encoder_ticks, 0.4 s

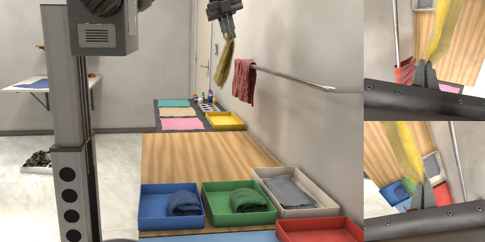R joints 128 12 -108 118 -70 13 109, 482 -88 532, 29 -2 -96, 95 -8 29, 3. L joints 125 18 -105 118 -69 11 95, 495 99 530, 28 -8 -96, -96 8 -28, 2. Torso joints 942. Base. Camera 289 -1168 537, 2 96 -28, 100 -2 1
3509,2185,825,3393,1254,2194,3293,3,3471,2255,849,3386,1266,2173,3130,2,942,0,0,2048

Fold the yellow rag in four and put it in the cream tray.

3481,2168,832,3541,1238,2131,3552,0,3420,2221,848,3436,1290,2098,3100,0,942,0,0,2048
